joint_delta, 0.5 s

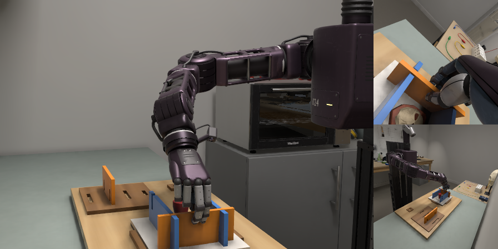R joints 85 3 -104 75 110 -40 -36, 458 182 89, 1 4 -100, -11 99 4, 4, tips 13 32 105, 20 49 105, 5 49 106, -8 35 50, -18 34 45. Torso joints 634. Base. Camera 637 905 356, -21 -97 -14, -98 22 0

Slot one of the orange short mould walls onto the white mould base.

R499500499500499501500513t500492500i500507500m500506500r500500501l500500501 B500500500
